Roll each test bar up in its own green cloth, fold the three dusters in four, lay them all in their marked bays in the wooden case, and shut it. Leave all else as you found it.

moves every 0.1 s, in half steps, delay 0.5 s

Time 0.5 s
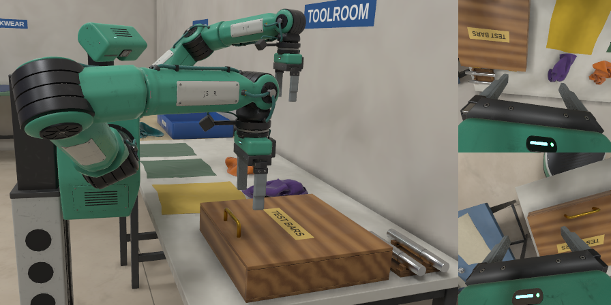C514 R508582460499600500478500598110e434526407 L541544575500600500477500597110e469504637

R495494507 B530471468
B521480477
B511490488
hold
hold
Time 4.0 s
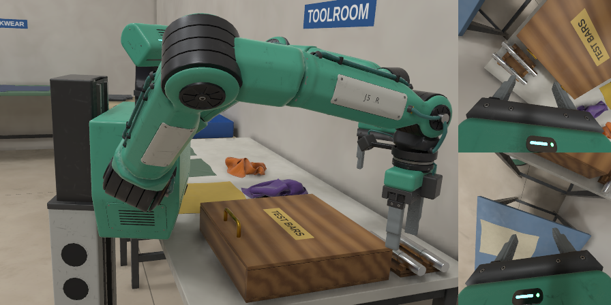C514 R573585425499600500569501572071e485510395 L591580512500600501415499553076e529513583

R551500513500522498496e550524524 L516540497500466500497e528548498
R547500514500520498500e546518526 L514538497498468500500
R541498512500518498496 L512536495500470498496
R535498511500516498500 L510534495500470498500e517534484
R531498509500514500496 L510532495500472500497e519542492
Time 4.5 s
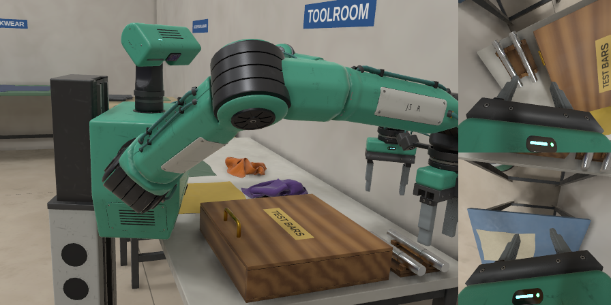C514 R590585429499600500584501554064e501517399 L596592510500600501402500521069e532518578

R527500510500512500500 L512530497500474500500e517538490
R523498508500510498500e525516514 L512528497500478500496
R510498505500506498500e517516507 L508524497500480500500
Re510510503 L506520497500482498497e509526491
L504516498500484498500
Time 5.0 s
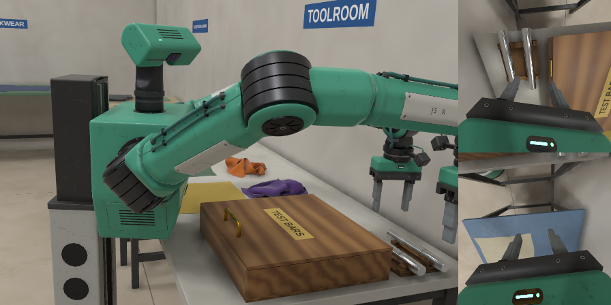C514 R602586432500600500593500538052e511520405 L600603508500600500400500491059e537527576

R496496502 L502514502500488500500
L500506502500494500500
hold
L498498500
hold
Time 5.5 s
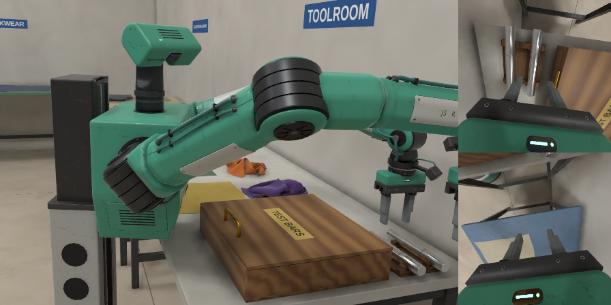C514 R606586433500600500595500532052e515522408 L603610507500600500404500472052e540533574

hold
hold
R496496502 L496496504
L494496505
R496496504
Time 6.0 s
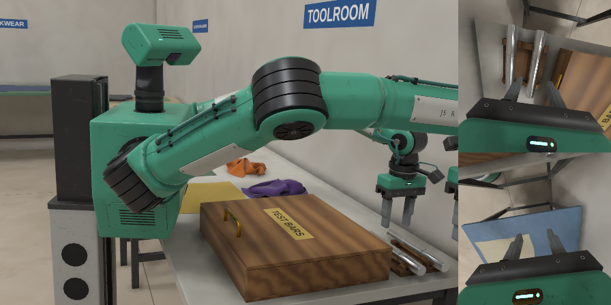C514 R606586433500600500595500532052e515522408 L603612507500600501405500468052e541535574

hold
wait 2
L498510502
L498526502
L498538500e514538501
L500544500e516546505
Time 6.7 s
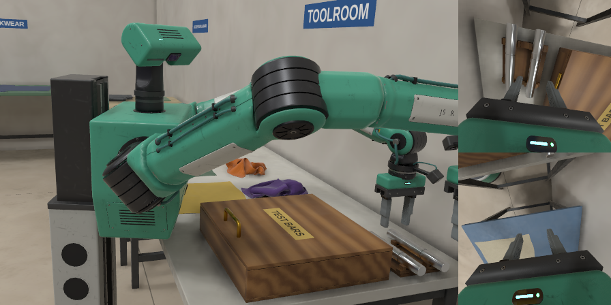C514 R606586433500600500595500532052e515522408 L603612507500600501405500468052e540534574

L500546500
L500546500
R496496500 L498544500
L498540500
L498530502
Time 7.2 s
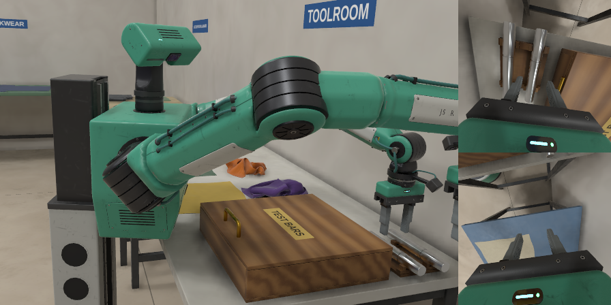C514 R606586433500600500595500532052e515522408 L603618507500600501405500468052e542538574

L498518502
hold
hold
L498498502498498500460
L498498502498498500460
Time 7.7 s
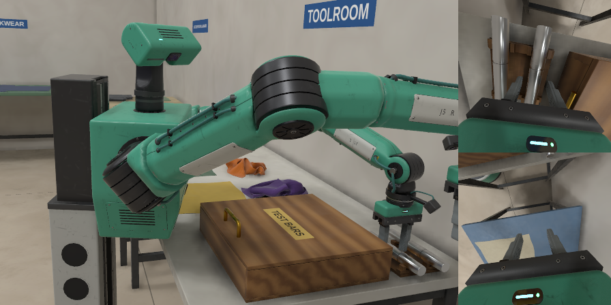C514 R606586433500600500595500532052e515522408 L603630506500600501405500468052e544546574

L498498502500500500460
L498498500500500500490
L498498500500500500490
L498498500500500500490
hold
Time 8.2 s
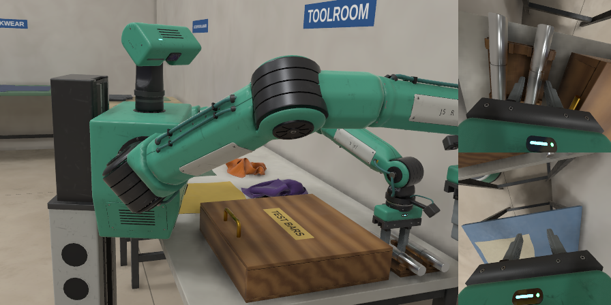C514 R606586433500600500595500532052e515522408 L603632506500600500405500467031e545547574

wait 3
L496488502
L496480502
L498468502
L498462502500500498500
L498452502
L496452502
L498454502
L496456502
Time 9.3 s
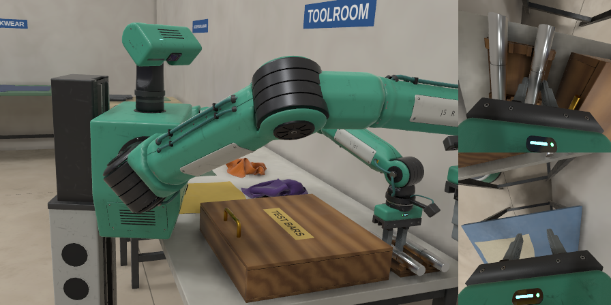C514 R606586433500600500595500532052e515522408 L603631506499600500405499468028e545547574

L493448507
L485442511
L478438518
L472436521e486460519
L474444520e485464517
